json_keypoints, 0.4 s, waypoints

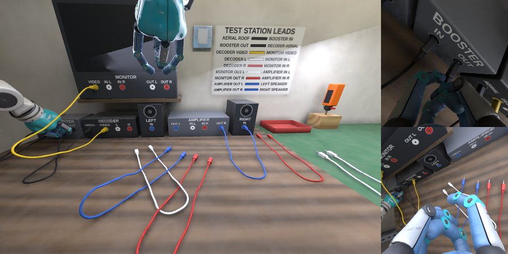R 477 71 1084, 60 26 -76, -69 -30 -65, 0, tips 0 17 97, 15 0 123, 0 -16 70, -15 0 123. L 633 496 861, 63 3 -77, 77 3 63, 0, tips 0 -17 96, 3 0 118, 0 16 69, -3 0 117. Base. Head 0 20. Camera 169 0 1060, 94 0 -34, 0 -100 0
{"right": {"points": [404.8, 40.1, 1174.8, 483.9, 74.1, 1090.6, 470.0, 68.1, 1077.6], "thumb": [0.0, 16.8, 96.6], "index": [15.4, 0.0, 123.1], "middle": [0.0, -16.3, 69.9], "ring": [-15.1, 0.0, 123.1]}, "left": {"points": [557.0, 492.4, 953.9, 640.6, 496.2, 867.3, 625.1, 495.6, 854.6], "thumb": [0.0, -16.9, 96.0], "index": [3.4, 0.0, 117.5], "middle": [0.0, 16.2, 69.5], "ring": [-2.5, 0.0, 117.1]}, "base": [0.0, 0.0, 0.000], "head": [0.002, 0.352]}

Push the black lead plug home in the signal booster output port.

{"right": {"points": [405.5, 40.2, 1174.2, 484.5, 74.3, 1090.0, 470.6, 68.3, 1076.9], "thumb": [0.0, 23.7, 85.3], "index": [15.3, 0.0, 123.1], "middle": [0.0, -17.4, 79.7], "ring": [-15.0, 0.0, 123.1]}, "left": {"points": [574.0, 490.7, 957.0, 658.5, 494.2, 871.3, 643.2, 493.6, 858.5], "thumb": [0.0, -23.2, 85.0], "index": [-10.2, 0.0, 108.0], "middle": [0.0, 16.9, 78.2], "ring": [10.1, 0.0, 108.3]}, "base": [0.1, 0.0, 0.000], "head": [-0.008, 0.352]}
